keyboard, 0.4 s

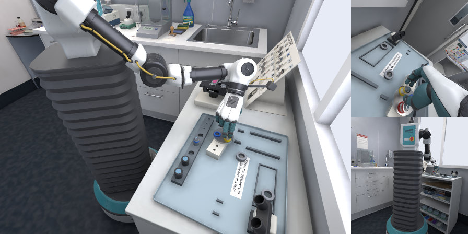R 187 480 479, 0 100 0, -47 0 -88, 27, tips 12 26 124, 24 67 125, 7 68 125, -10 41 58, -22 41 52. Base. Camera 1382, -2 65 76, 100 3 0

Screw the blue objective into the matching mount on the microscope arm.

> a10 r25 s1 i4 q7 l1 z5 thumb 1 1 0 index 0 -1 0 middle -1 -2 0 ring 0 -1 5 little 0 0 3
